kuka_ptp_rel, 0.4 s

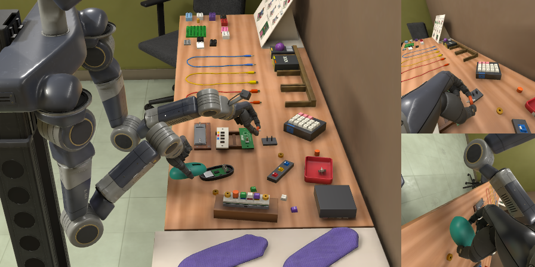R joints -48 4 20 121 30 -90 -84, 338 36 85, 49 15 -86, -35 94 -3, 31, tips 16 15 124, 15 78 125, 7 45 63, -10 43 56, -22 42 51. L joints 3 17 -16 99 -38 -81 93, 558 251 87, 55 -4 -83, -24 -96 -11, 9, tips 15 -30 124, 16 -63 125, 7 -44 65, -9 -41 57, -21 -40 52. Torso joints 549. Base. Camera 401 -1336 1062, -1 85 -53, 100 0 -2

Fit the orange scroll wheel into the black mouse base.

R: PTP_REL {A1 0.03, A2 0.05, A3 0.03, A4 -0.08, A5 0.03, A6 -0.01, A7 -0.05}
R: GRIP(15.9)
L: PTP_REL {A1 3.11, A2 -14.78, A3 -0.22, A4 15.74, A5 14.84, A6 12.64, A7 -23.95}
L: GRIP(0.0)
L: SET_middle({middle_x 0.0, middle_y -0.8, middle_z -0.9})
L: SET_ring({ring_x -0.9, ring_y -0.7, ring_z -1.3})
L: SET_little({little_x -0.4, little_y -1.0, little_z -0.9})
